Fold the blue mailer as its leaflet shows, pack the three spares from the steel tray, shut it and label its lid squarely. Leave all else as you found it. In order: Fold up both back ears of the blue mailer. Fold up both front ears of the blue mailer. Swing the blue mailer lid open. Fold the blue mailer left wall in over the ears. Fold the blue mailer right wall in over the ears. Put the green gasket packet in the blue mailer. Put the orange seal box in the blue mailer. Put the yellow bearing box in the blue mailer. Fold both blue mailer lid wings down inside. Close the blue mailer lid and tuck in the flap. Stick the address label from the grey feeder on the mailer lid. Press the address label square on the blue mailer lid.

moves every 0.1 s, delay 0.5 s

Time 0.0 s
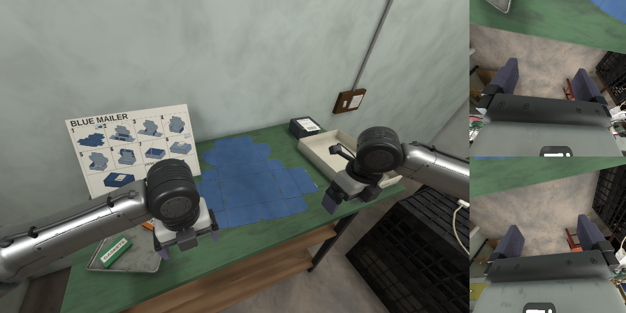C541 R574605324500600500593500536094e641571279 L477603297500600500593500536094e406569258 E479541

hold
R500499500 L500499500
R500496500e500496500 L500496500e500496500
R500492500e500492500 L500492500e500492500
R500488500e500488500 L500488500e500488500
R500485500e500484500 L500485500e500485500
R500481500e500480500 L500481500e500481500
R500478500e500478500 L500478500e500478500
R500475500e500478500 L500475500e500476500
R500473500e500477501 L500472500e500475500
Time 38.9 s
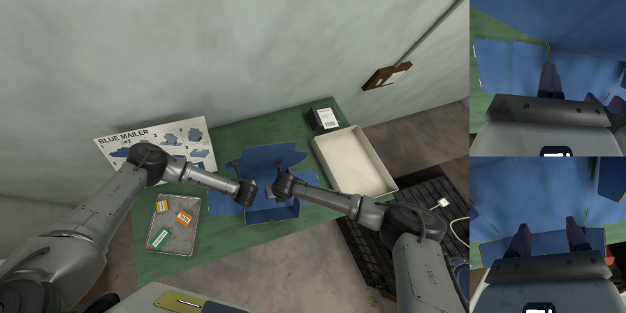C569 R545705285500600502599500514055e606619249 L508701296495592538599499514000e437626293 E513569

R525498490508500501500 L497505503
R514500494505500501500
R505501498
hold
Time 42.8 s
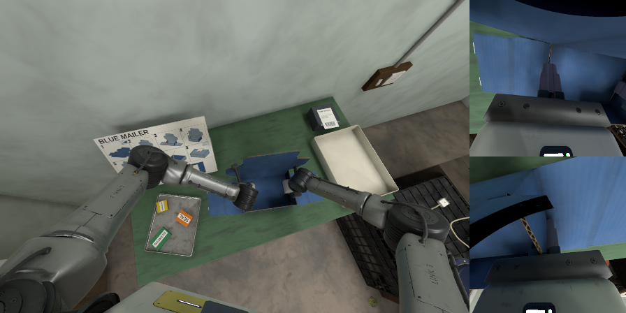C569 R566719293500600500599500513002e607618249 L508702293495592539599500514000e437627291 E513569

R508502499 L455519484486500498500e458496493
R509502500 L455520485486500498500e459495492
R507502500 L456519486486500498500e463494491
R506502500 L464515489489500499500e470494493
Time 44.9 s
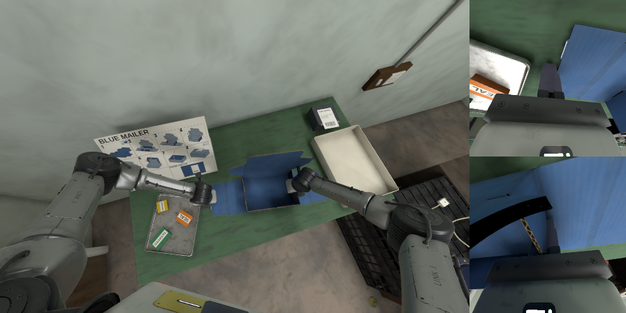C569 R569719294500600500599500513002e608617248 L470720280500600500599500513000e404625286 E513569

L503488500502500481500e473492492
L504487501502500480500e473491491
L506487501503500480500e475494489
L507487500503500482500
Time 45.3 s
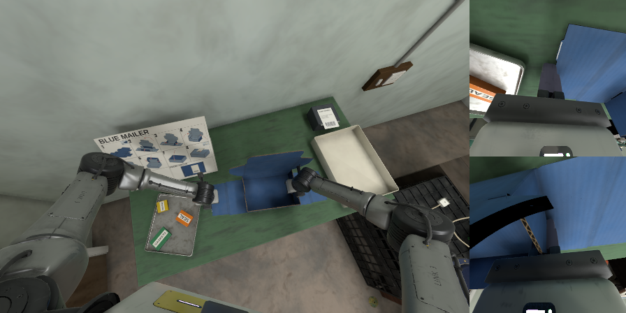C569 R569719294500600500599500513002e609617248 L472721280500600500599500513000e406626286 E513569

L510486500502500488500
L513487501501500494500
L518489502500500497500
L522492502
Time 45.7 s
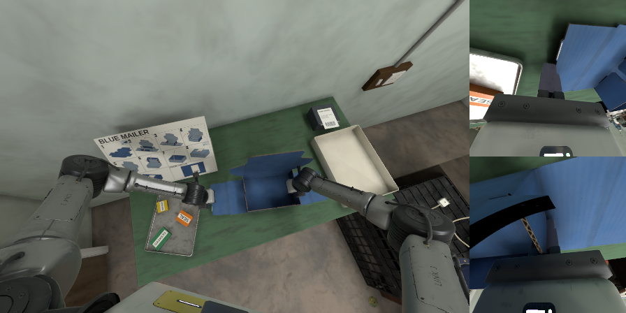C569 R569719293500600500599500513002e609617248 L473716281524597503596476513000e396623282 E513569

L525497503
L525502503
L520509503e521508506
L514515502
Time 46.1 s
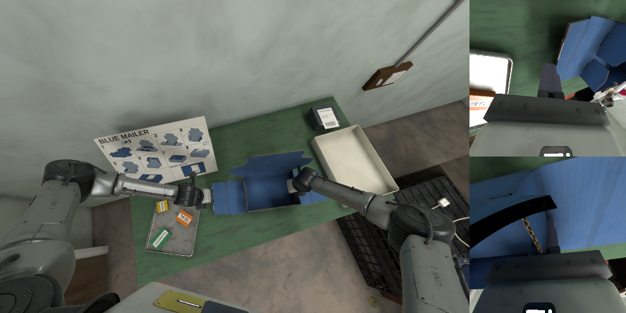C569 R569719293500600500599500513002e609617248 L476711281541591506590459512000e390622279 E513569

L511522501
L510520500
L504504500
R498502499 L504492501500500501514
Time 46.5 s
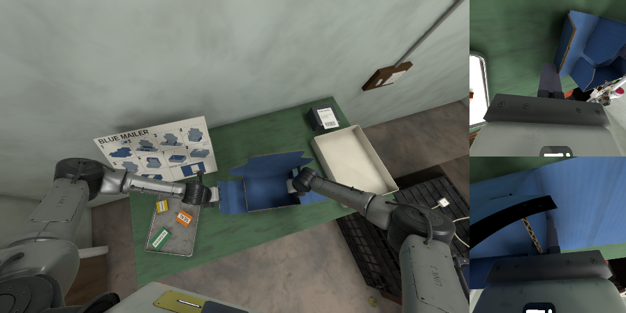C569 R569719293500600500599500513002e609617248 L485709282542590506590457512000e395624281 E513569

L506485501
L508483501500500500527
L510484501
L513485501500500500539e508495509
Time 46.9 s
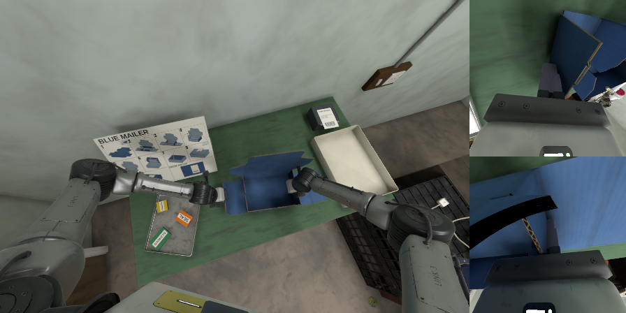C569 R569719293500600500599500513002e609617248 L489714283542590506590457512000e401628282 E513569

L516488502
L518491502500500500531
L519495502
L520498502
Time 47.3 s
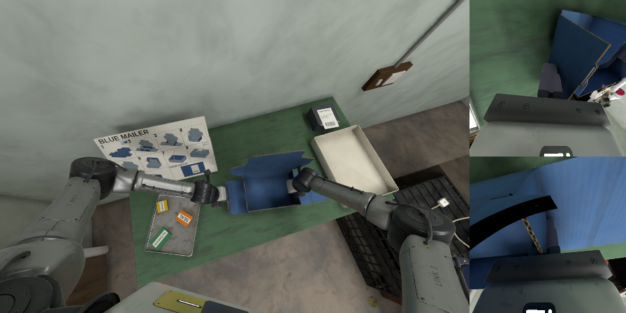C569 R570719293500600500599500513002e609617248 L491709283542591506590458512001e401626283 E513569

L521500503
L521501503
L523502503500500502500
L523503503499500504500e529502508
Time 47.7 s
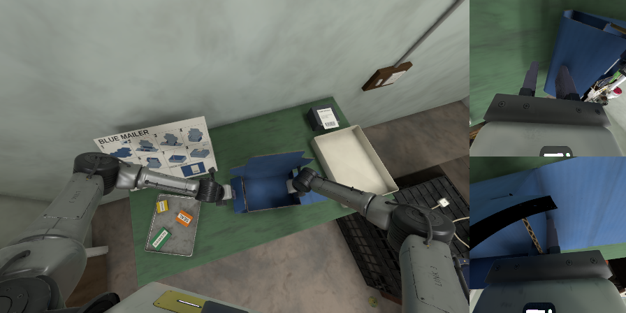C569 R570719293500600500599500513002e609617248 L497704284542590506590457512037e405625286 E513569

L521504503499500509500e535499511
L518505502498500513500
L512508501498500517500
L504512500498500519500
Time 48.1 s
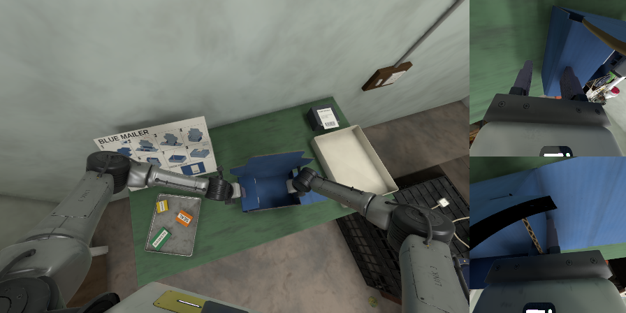C569 R570719293500600500599500513002e609617248 L506702285543590506589457512050e412627287 E513569

L500515500497500520500
L500516500497500520500
L499516500498500515500
L498516499499500509467e520502496
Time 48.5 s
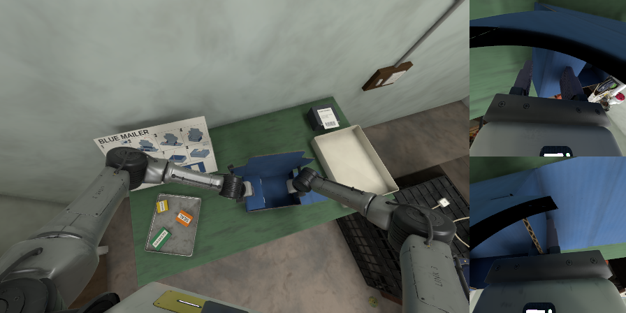C569 R570719293500600500599500513002e609617248 L515703286534594504593466512050e425627291 E513569

L495515498499500508500
L495511499499500509500
L491508499499500511500
L488506498499500511500
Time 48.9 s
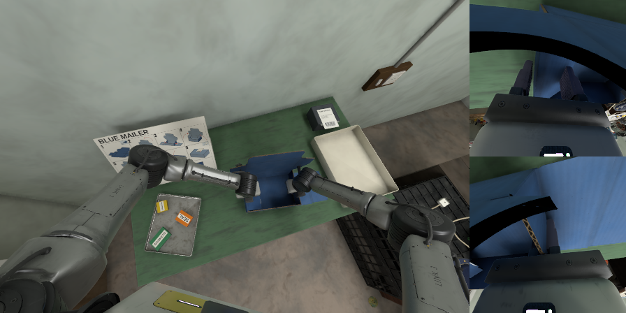C569 R570719293500600500599500513002e609617248 L517708287508600501599492513050e439627292 E513569

L486504498499500512500
L487504498498500512500
L486506498498500511500
L485508497498500512500
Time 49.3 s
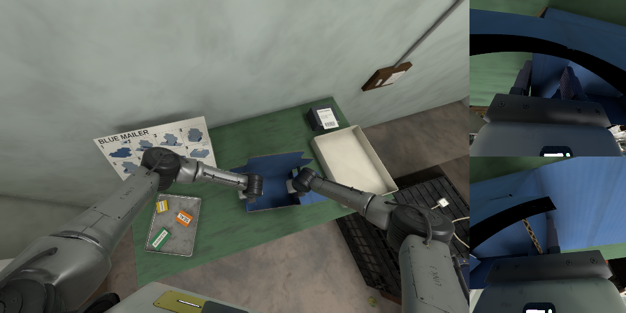C569 R569719293500600500599500514002e608617248 L516714286495600499599505513050e447628290 E513569

L485508497
L485508497
hold
hold
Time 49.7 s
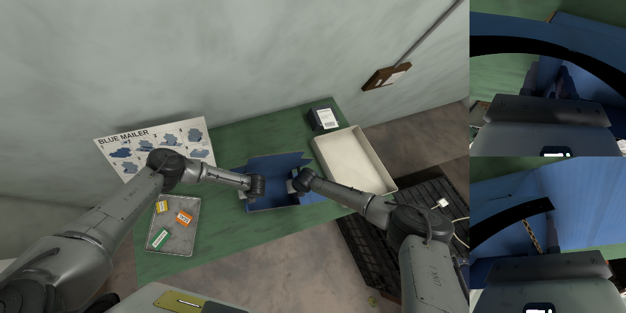C569 R569719293499600499599501514002e608617248 L513715286485599498598516513032e449628290 E513569

hold
hold
L493507499499500509516
L498506499499500505500
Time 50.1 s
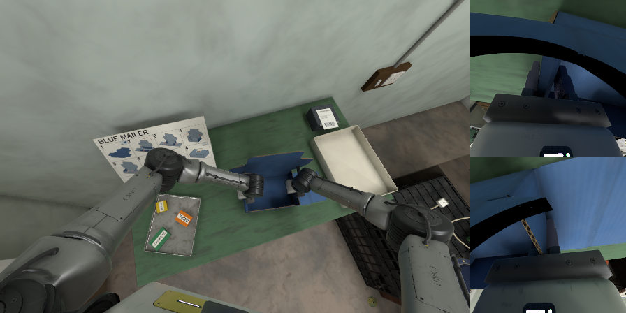C569 R569719293500600499599500514002e608617248 L513715286486599498598514513027e448629290 E513569

L500505500499500508500
L501505500498500512496
L501505500498500512500
L500501499499500510500
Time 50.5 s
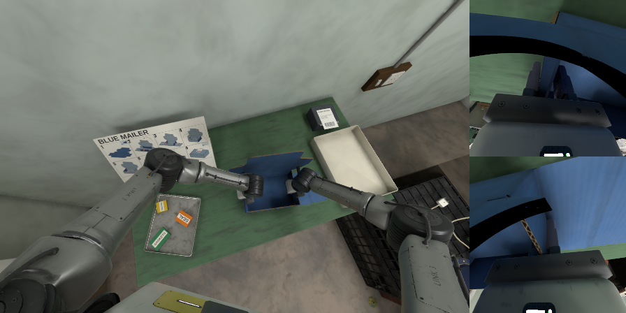C569 R569719293500600499599500514002e608617248 L513715286486599498598514513026e448629290 E513569

L498500499
L498501499
L498501498
L496500498
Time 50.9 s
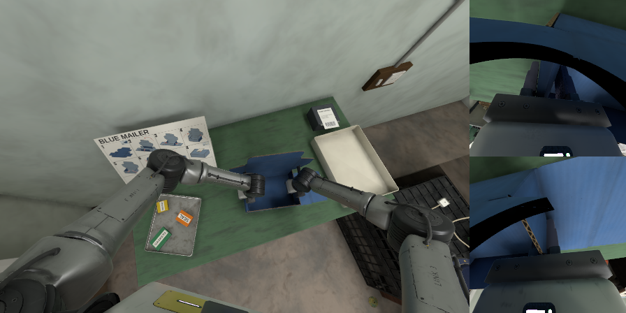C569 R569719293500600500599500513002e608617248 L513716286481598497597519513036e450629289 E513569

L496500498
L495500499e505497502
hold
hold
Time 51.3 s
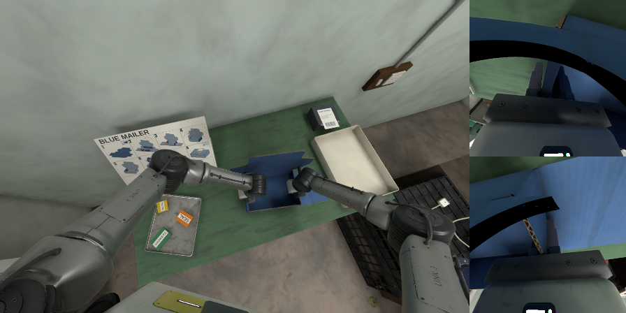C569 R570719293500600500599500513002e609617248 L512716286478597497597522513020e452629289 E513569

hold
L496505500
L496508500
L496511499
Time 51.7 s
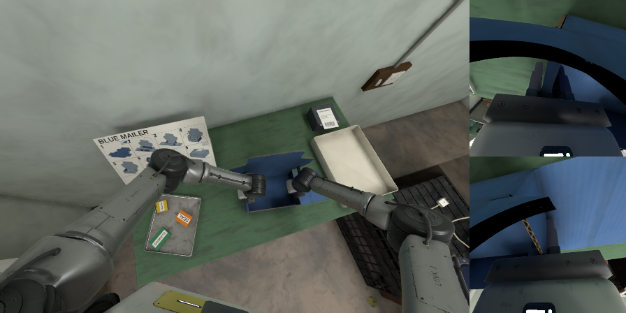C569 R569719293500600499599500514002e608617248 L511715286477597497596523513020e451629289 E513569

L496514499
L496516499
L496517499499501504507
L496517499
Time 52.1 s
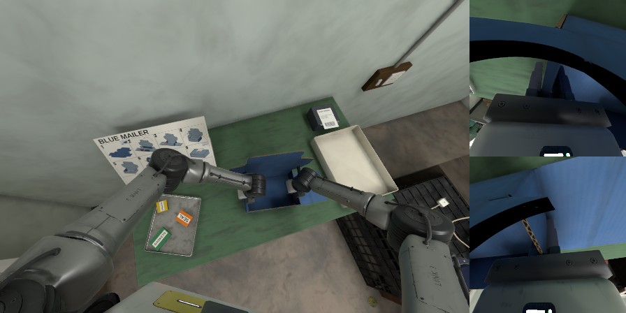C569 R569719293500600500599500514002e608617248 L511716286477597497596523513021e451628289 E513569

L496517499499501504507
L496516499500500503500
L496515499500500503507
hold
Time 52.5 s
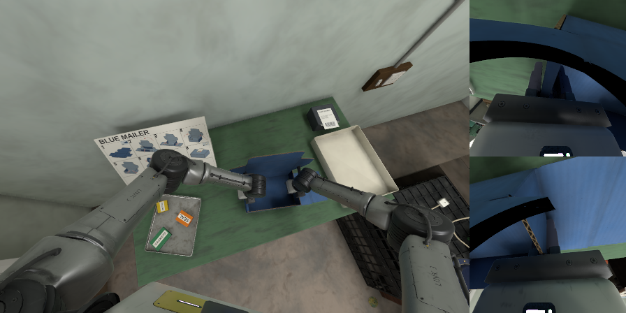C569 R569719293500600500599500514002e609617248 L511717286478597497597523513022e452629289 E513569

hold
hold
hold
hold
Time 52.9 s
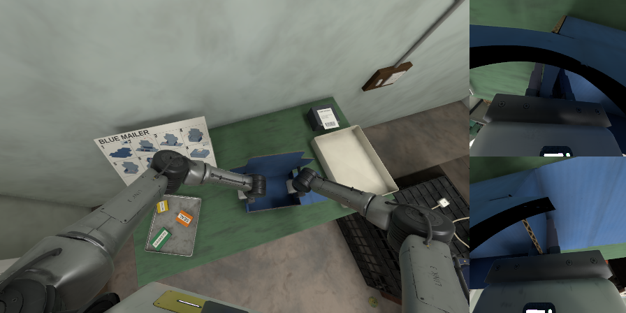C569 R569719293500600500599500514002e609617248 L511717286477597497596523513021e452629288 E513569

hold
R499501499500500500514 L499507499501500496490
L502502499502500489500
R498500499 L503502500502501484500
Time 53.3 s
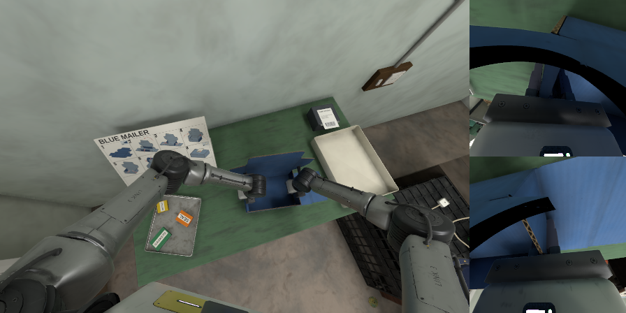C569 R569719293500600500599500514002e609617248 L511718286477597497596524513021e453629288 E513569

R498496499 L503502500502501482490
R499484500 L501503499502500488493
R501470501 L500504499
R502461500
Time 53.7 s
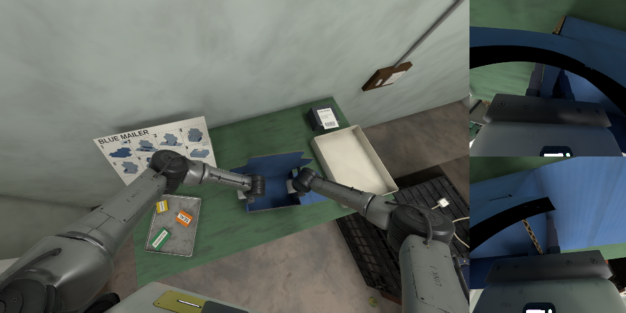C569 R569719293500600500599500514002e608617248 L511717286481598497597519513020e451629288 E513569

R502459499500500500484
R510468502e517479496
R519481503500501500500e514483496 L498504499
R527496503 L493504498e495499502
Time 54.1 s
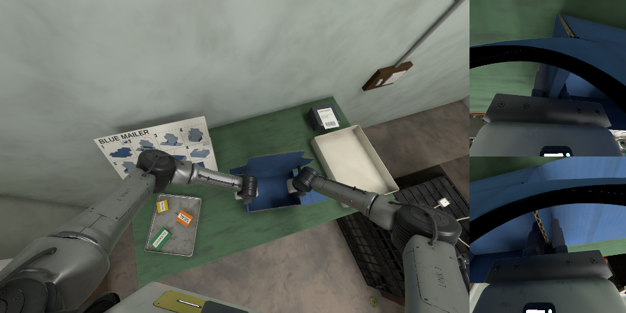C569 R569714293500600500599500514016e610616248 L513717286500600500599500514010e442630289 E513569

R530507504 L485504497e488498502
R531517504 L476504496e482498501
R531523503 L473504496e478499501
R532526503 L475504496e480499501
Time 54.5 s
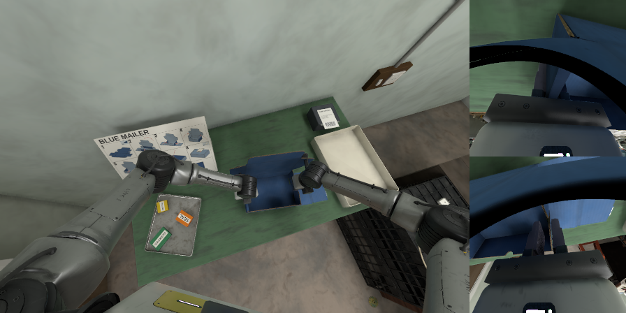C569 R572700294500600500599500514015e618607246 L513717286499600500599501514009e442630289 E513569

R532526504 L479504497
R526522503 L485504498
R520517503 L491504498
R513511501
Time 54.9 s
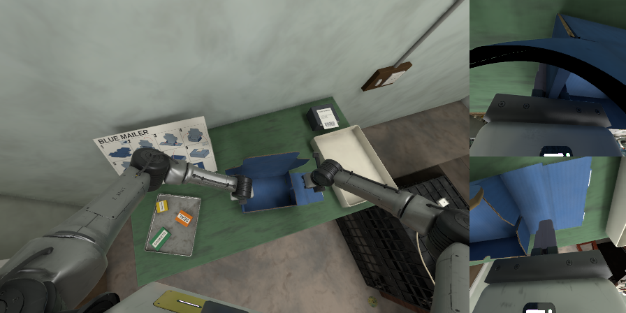C569 R584703296500600500599500513000e621605244 L507717285500600500599500514009e438629290 E513569

R506507500
R501504500
hold
hold
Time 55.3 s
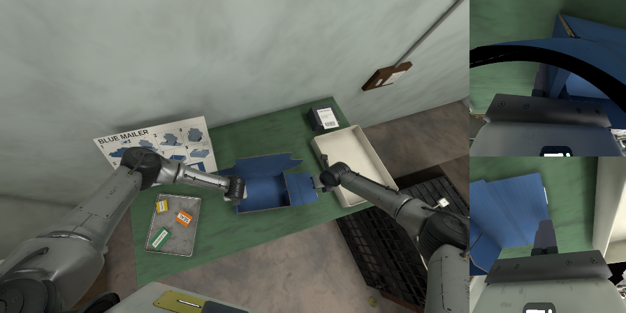C569 R597713297500600500599500513000e619609243 L501717285500600500599500513009e432628291 E513569

hold
hold
hold
R498501498
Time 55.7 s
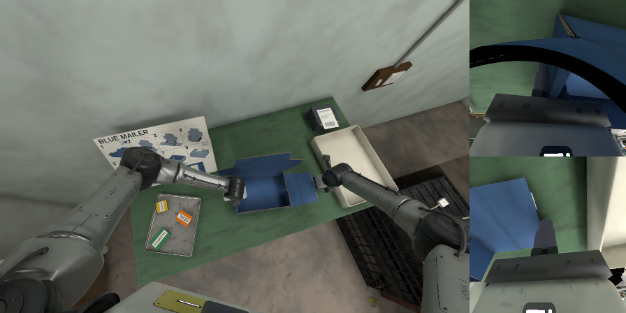C569 R600715298500600500599500513000e618611242 L501717285500600500599500513009e431628291 E513569

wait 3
R499507498
R499512498
R498514498
R498512500500501500500
R495508499
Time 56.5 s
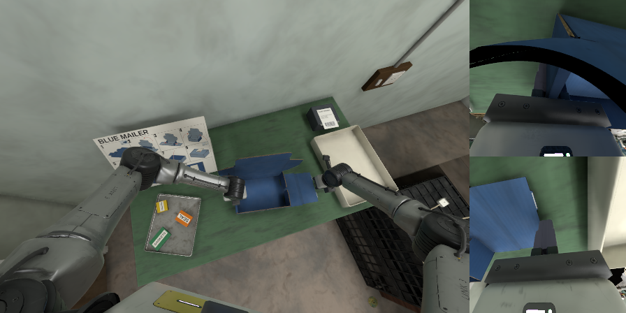C569 R600715297500600500599500513000e618611242 L501717285500600500599500513009e431628291 E513569

R492503499
R492500499
R493500499500500502500
R493497498499500509500
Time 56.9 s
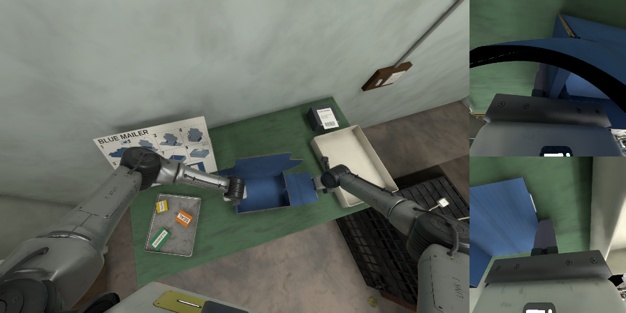C569 R600719297500600500599500513000e616614243 L501717285500600500599500513009e431628291 E513569

R494493498498500516500
R494490499498500519500
R493488499498500520500
R491487499498500520500
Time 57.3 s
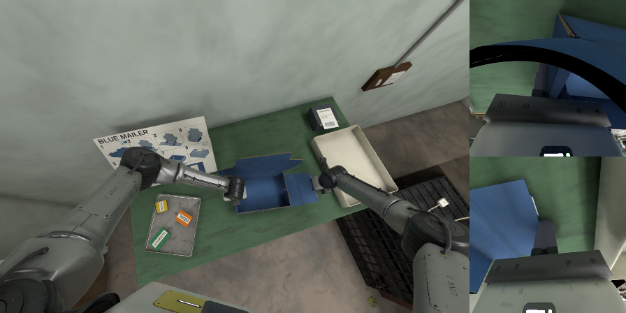C569 R599720297501600500599499512000e615615243 L501717285500600500599500513009e431628291 E513569

R489487499498500519500
R487488499498500513500e502499497
R484489498499500507500e505494499
R479490498
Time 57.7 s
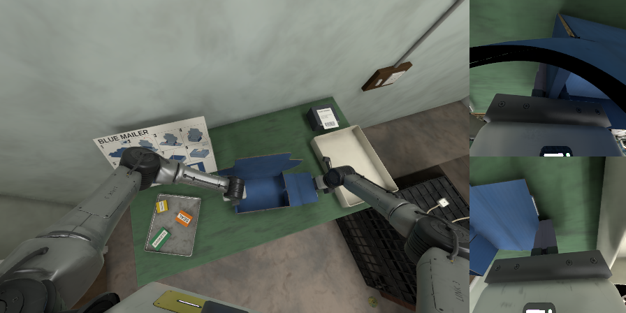C569 R598718297484599498598517512000e617615240 L501717285500600500599500513009e431628291 E513569

R475493497
R472497496
R474502496
R478509497500500501500
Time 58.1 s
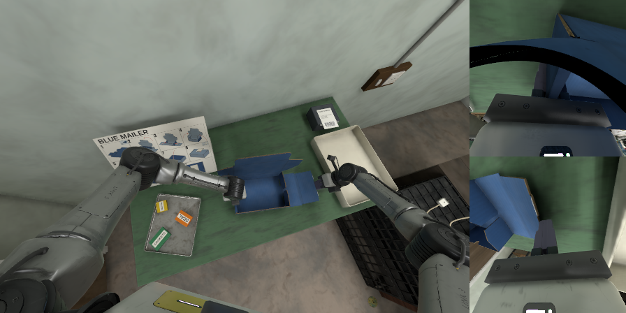C569 R596712296461592495591540511000e618616237 L501717285500600500599500513009e431628291 E513569

R483516497
R483521497
R481523496
R479517496
